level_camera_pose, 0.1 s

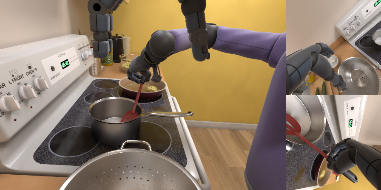R 11 205 607, 28 73 62, -94 7 35, 13, tips 16 25 105, 26 53 106, 7 53 106. L 12 26 185, 0 100 0, 100 0 0, 83, tips 17 11 104, 26 -92 107, 7 -92 107. Camera 373, 3 41 91, 100 -7 0
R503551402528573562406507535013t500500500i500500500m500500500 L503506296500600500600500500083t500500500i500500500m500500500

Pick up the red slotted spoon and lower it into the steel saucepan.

R504553401531575558409506541000t501524491i500483491m500489495
